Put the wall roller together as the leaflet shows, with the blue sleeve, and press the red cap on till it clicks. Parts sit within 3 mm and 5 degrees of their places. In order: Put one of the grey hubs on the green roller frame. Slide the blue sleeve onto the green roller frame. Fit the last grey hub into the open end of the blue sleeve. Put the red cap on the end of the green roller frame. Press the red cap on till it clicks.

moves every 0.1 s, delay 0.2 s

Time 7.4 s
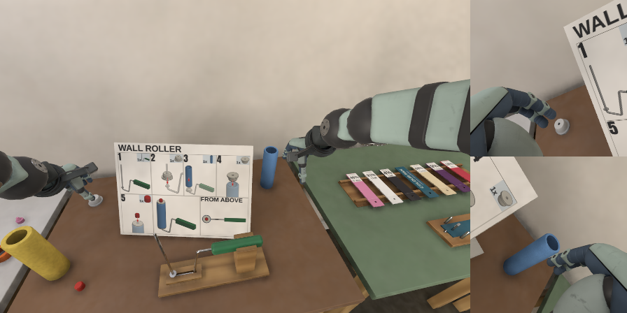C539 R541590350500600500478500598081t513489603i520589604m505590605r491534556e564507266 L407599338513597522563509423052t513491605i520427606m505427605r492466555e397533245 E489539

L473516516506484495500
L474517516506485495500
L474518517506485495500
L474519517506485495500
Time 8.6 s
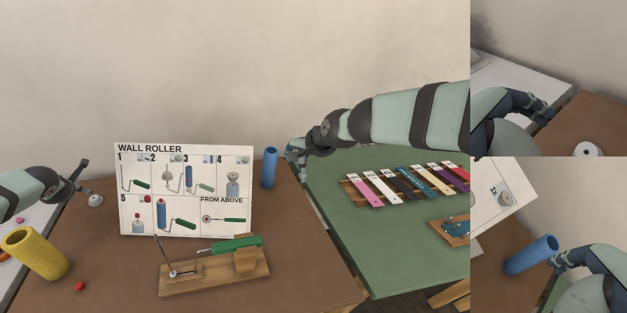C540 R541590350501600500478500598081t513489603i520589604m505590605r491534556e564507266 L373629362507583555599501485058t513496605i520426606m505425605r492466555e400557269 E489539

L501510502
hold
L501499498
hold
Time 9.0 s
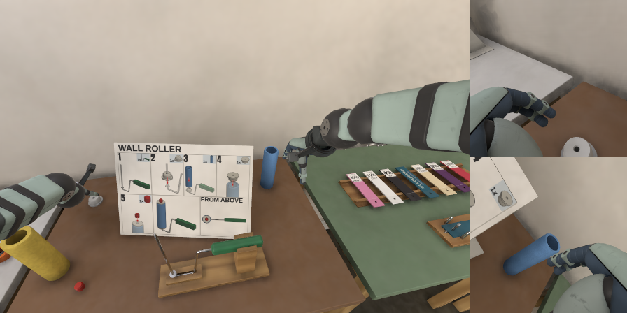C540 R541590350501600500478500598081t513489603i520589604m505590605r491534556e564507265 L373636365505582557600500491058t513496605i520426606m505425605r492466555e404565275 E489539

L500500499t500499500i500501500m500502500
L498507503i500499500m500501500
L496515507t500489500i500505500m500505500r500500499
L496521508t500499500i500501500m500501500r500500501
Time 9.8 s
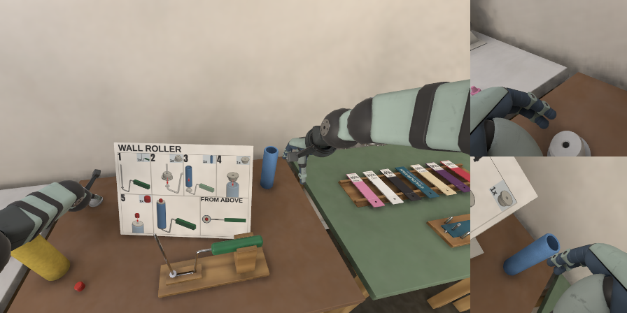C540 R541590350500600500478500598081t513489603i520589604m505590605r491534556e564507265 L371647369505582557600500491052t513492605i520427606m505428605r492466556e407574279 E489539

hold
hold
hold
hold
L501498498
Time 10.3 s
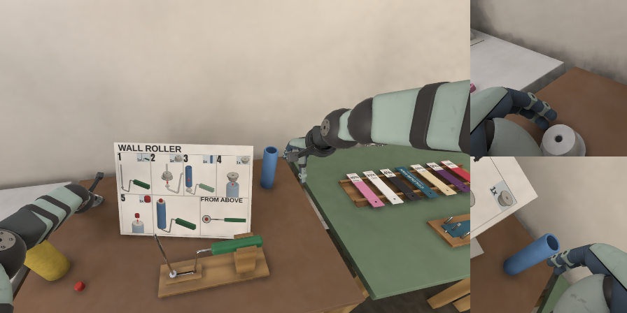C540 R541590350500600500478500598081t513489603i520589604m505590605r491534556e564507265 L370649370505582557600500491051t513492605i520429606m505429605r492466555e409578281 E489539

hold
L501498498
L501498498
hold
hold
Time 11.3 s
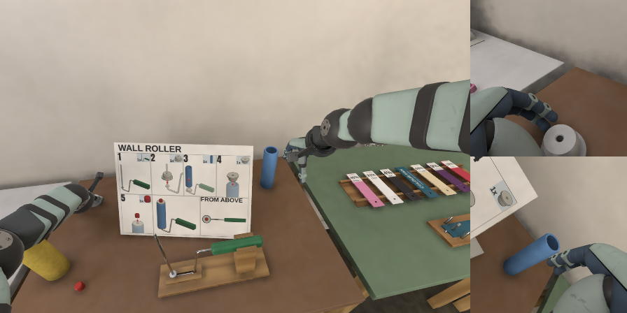C540 R541590350500600500478500598081t513489603i520589604m505590605r491534556e564507265 L371649370505582557600500491043t513489605i520433606m505434605r492466555e409577281 E489539

Lt500501500i500506500m501500500
Lt500497499i500502499m500503499
Lt500491498i500505499m500506498r500500499
Lt501485497i499505499m499507498r500500497
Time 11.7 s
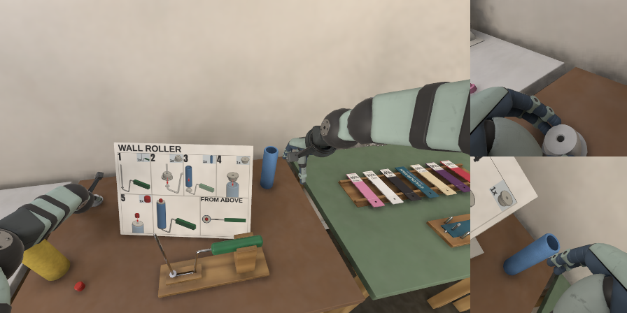C540 R541590350500600500478500598081t513489603i520589604m505590605r491534556e564507265 L371649370505582557600500491033t513485605i520440606m506439606r492466555e409577281 E489539

Lt501489498i499504499m500505499
R500500499499499501500 L500492499t501489498i499505499m500506499
R498501498497498502500 L500481499r500500498
R496503497495497504500 L503468496500504500500t500489498r500500498
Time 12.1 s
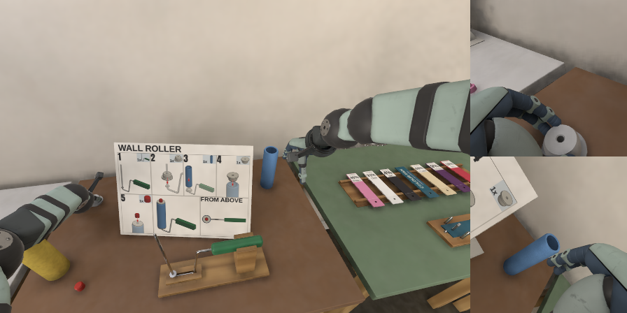C540 R541590350500600500478500597081t513489603i520589604m505590605r491534556e564507265 L371649370505582557600500491030t513483605i520441605m505440605r492466553e409577281 E489539

R494504496493495506500 L508458491499510499500
R493505495491493507500 L514454486498514498500r500500498e477463473
R492504494491493507500 L520456481498516498500
R491504494492494508500 L525460479499517499500t501487497i500506499m500507498r500499498
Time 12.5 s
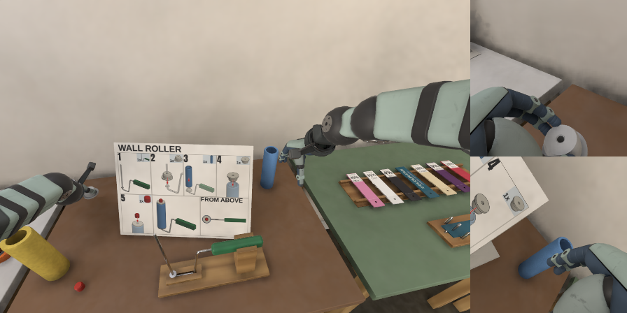C540 R538592349494599490471507595081t513489603i520589604m505590605r491534556e567509268 L373634367511582556598499481030t513483605i520441605m505440606r492466551e404566276 E489539

R491504493492494508500 L529464476499517499500t501485497i499507499r500499498
R492503493493494507500 L533467475499516499500i499507498m500508497
R492502492494495507500 L535468474499517499500r500499499
R492501491494495508500 L535471473499517499500t501485496i499508498m500509497r500499499
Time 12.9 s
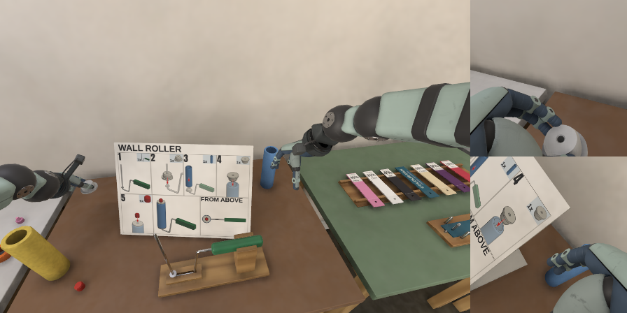C540 R534593346485596476460516590081t513489603i520589604m505590605r491534556e573512273 L385617358526583550590498457029t513483605i520441606m506440606r492465548e395552261 E489539

R491501491494495508500 L536473472499517499500t500493498i500505499m500504499r500499499
R491501491495495507500 L535476474499516499500t499508503i501496502m500496503r500502508
R495500493497497504500 L523485484499510499500r500501506
R499499497 L507496494m500496502r500501505
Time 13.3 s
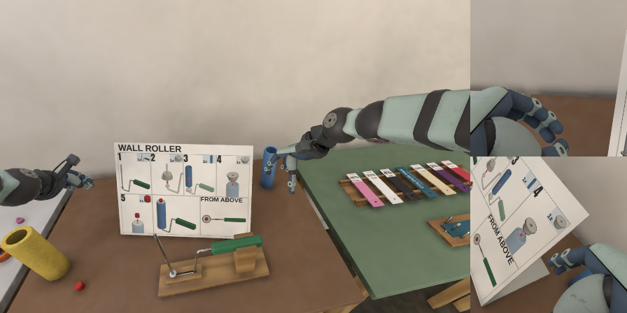C539 R529594342477591466451519585081t513489603i520589604m505590605r491534556e577515276 L402604346538583541576497436005t514467601i519450603m505449603r492464547e390544247 E489539

Lr500500503
Lt500501500
hold
Li500501500
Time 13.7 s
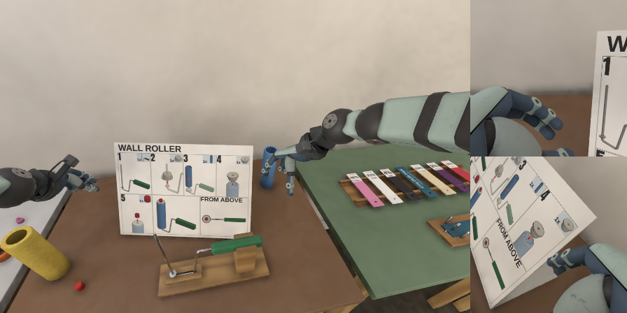C540 R528594341475590464450520584081t513489603i520589604m505590605r491534556e579516277 L405602344541583538573496431020t513477605i520444606m505445605r492466554e389543242 E489539

L499504500498500498500t500503500i500497500m500497500
L496511502496500495500t500507500i500493500m500493500
L493517504493499492500t500510500i500490500m500490500
L490521505491499489500t500511500i500489500m500489500
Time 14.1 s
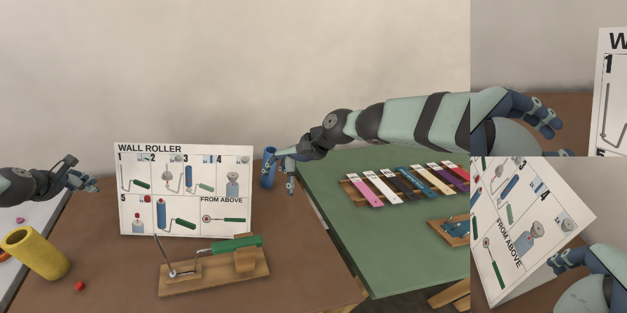C539 R528594341475590464450520584081t513489603i520589604m505590605r491534556e579516277 L405604344543583536572492431023t513478605i520443606m505443605r492466555e389543243 E489539

L490522505490499487500t500511500i500489500m500489500
L490522505490498487500t500512500i500489500m500489500
L491522505490498487500
L491522505490498487500
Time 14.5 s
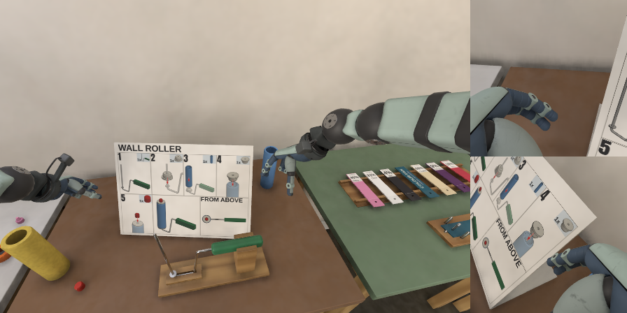C540 R528594341475590464450520584081t513489603i520589604m505590605r491534556e579516277 L401613346557578525570470435049t513491605i520429606m506430605r492466555e390547249 E489539

L492523504490497487500
L493524503490497486500
L494524502490498486500
L496526501491498487500
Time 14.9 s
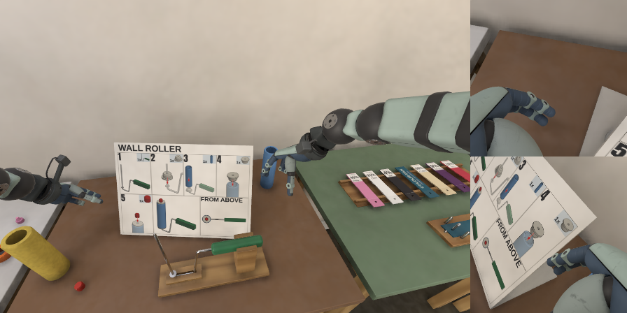C540 R528594341475590464450520584081t513489603i520589604m505590605r491534556e579516277 L397623348571568516564447444062t513498605i520424606m506424605r492466555e392554258 E489539

L498523500493498490500
L499519498495498493500
L500511498498498496500
hold
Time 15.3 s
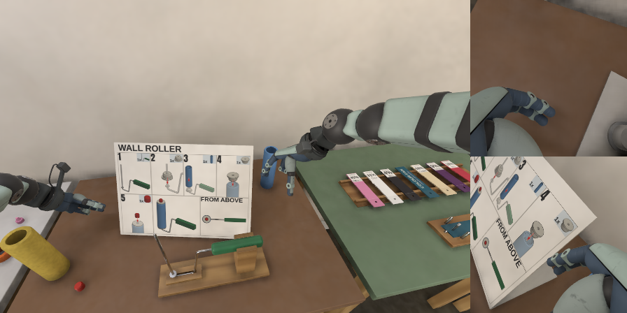C540 R528594341475590464450520584081t513489603i520589604m505590605r491534556e579516277 L396634349583555510553429454062t513498605i520424606m506424605r492466555e396564267 E489539

L501499499500500500500
L501499499
hold
hold
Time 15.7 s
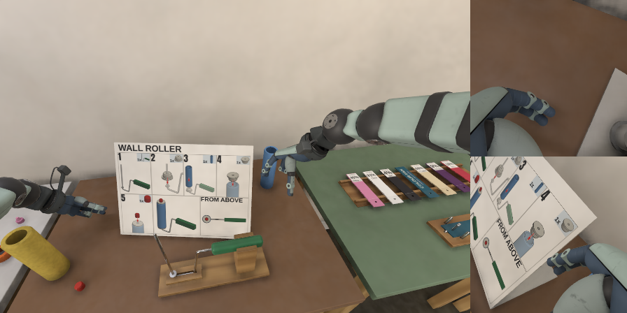C540 R528594341475590464450520584081t513489603i520589604m505590605r491534556e579516277 L396636349584553511552427455062t513498605i520424606m506424605r492466555e396567269 E489539

B501505496
B503515488
B506528478
B509539469
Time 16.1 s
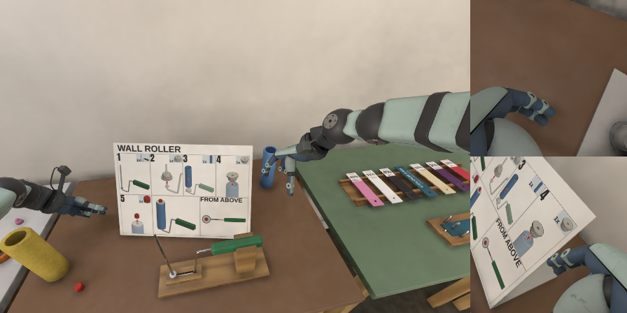C540 R528594341475590464450519584081t513489603i520589604m505590605r491534556e578516277 L395636349584554511552427455062t513498605i520424606m506424605r492466555e396568268 E489539

B511549462
B512554458
B513557454
B513555455
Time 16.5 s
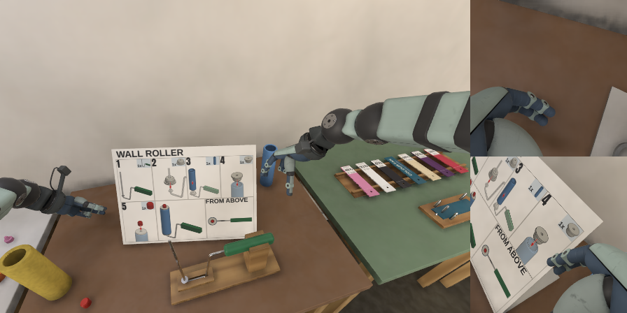C540 R528594341475590464450520584081t513489603i520589604m505590605r491534556e580516278 L395636349584554511552427455062t513498605i520424606m506424605r492466555e398568267 E489539

B512552459
B510544465
B507533473
B505522482
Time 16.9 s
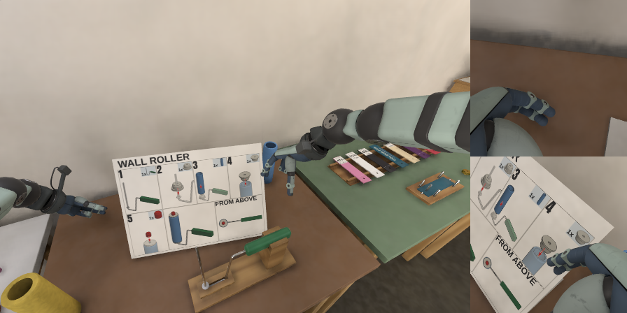C540 R529594341476590464450520584081t513489603i520589604m505590605r491534556e581516278 L396636349584553511552427455062t513498605i520424606m506424605r492466555e399568267 E489539

hold
hold
hold
hold
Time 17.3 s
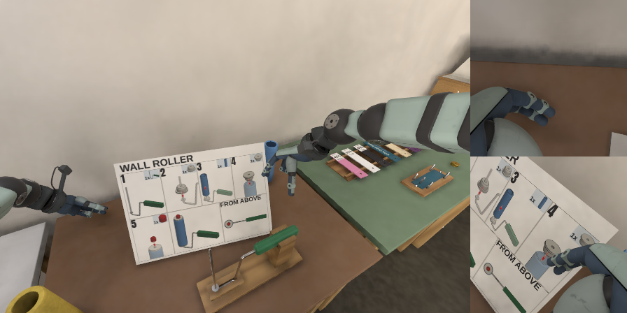C540 R529594341475590464450520584081t513489603i520589604m505590605r491534556e581516276 L397636349584553510552427455062t513498605i520424606m506424605r492466555e398567269 E489539

hold
hold
hold
hold
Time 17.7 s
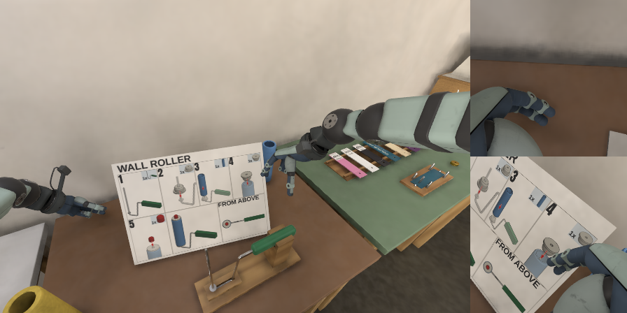C540 R528594341475590464450520584081t513489603i520589604m505590605r491534556e579516277 L395636349584554511552427455062t513498605i520424606m506424605r492466555e396567269 E489539

hold
L505498499503503501500t500497500i500502500m500503500
L508498499505507502500t500496500i500503500m500505500
L511498500508510503500t500496500i500504500
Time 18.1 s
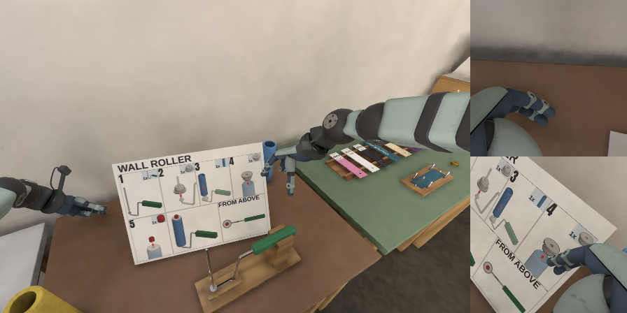C540 R528594341475590464450520584081t513489603i520589604m505590605r491534556e579516277 L396636349584554510552428455062t513498605i520424606m506424605r492466555e396567268 E489539

L513498501510512504500t500496500i500504500
L513497501511513504500t500498500i500500499
L513498501512513504500t500493500i500502500m500504499r500500499
L513498500512513504500t500501500i500499500m500501500r500500501
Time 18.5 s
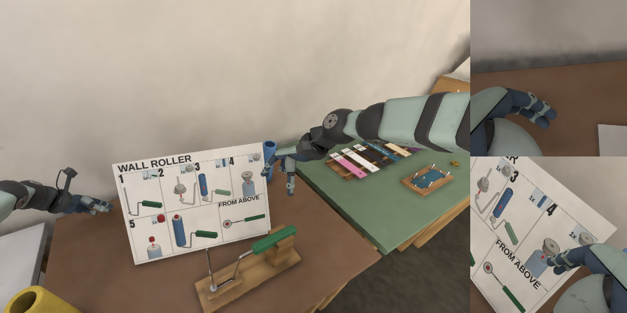C540 R528594341475590464450520584081t513489603i520589604m505590605r491534556e579516277 L401636349582557504547437438052t513493605i520428606m506429605r492466555e395566266 E489539

L512498500512513504500t500500499i500501500r500500501
L512498499512513504500t500502500
L514498498511513504500
L515497497512513503500r500500499
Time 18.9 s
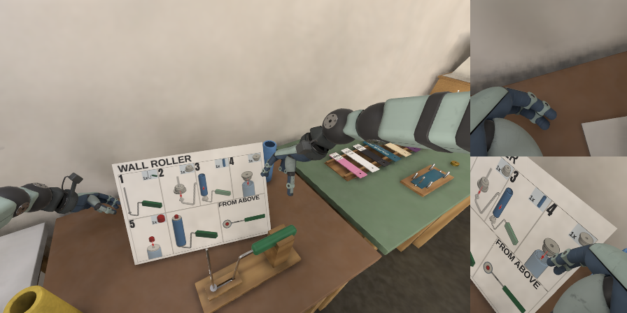C540 R528594341475590464450520584081t513489603i520589604m505590605r491534556e579516277 L406635350578563499536454419050t513492604i520429605m506430605r492466556e393566264 E489539

L516497495512513503500
L517497493512513503500
L519497491512514503500
L520498489512513503500
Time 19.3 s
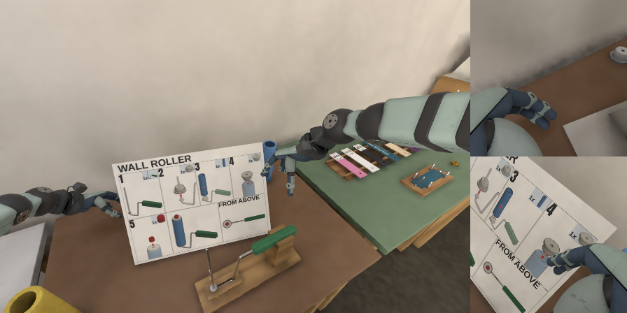C540 R528594341475590464450520584081t513489603i520589604m505590605r491534556e579516277 L412635348573568495520471406051t513493605i520429605m506430605r492466555e391566262 E489539

L522500488513513503500
L523501487512512502500
L522504488510511502500
L518508492507508501500
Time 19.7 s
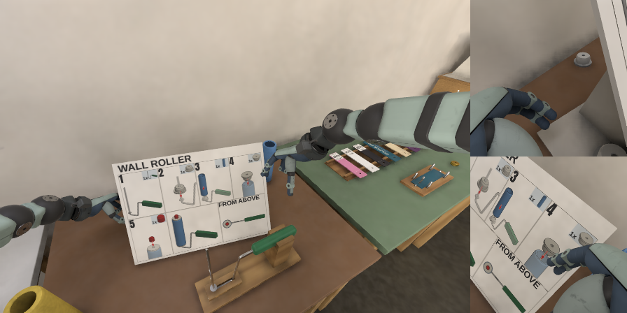C540 R528594341475590464450520584081t513489603i520589604m505590605r491534556e579516277 L421635344569573494501491400051t513492605i520429605m506430605r492466555e389565258 E489539

L514510496504504500500
L508507498502502500500
hold
hold
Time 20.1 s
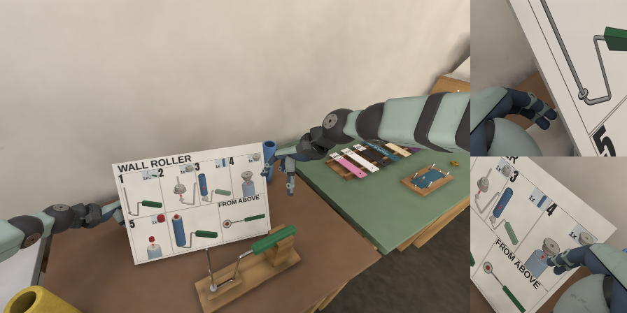C540 R528594341475590464450520584081t513489603i520589604m505590605r491534556e579516277 L428638342567574494491500400051t513492605i520429605m506430605r492466555e388567258 E489539

L501499499
L502500499
L506505499
L511511498
L514514497
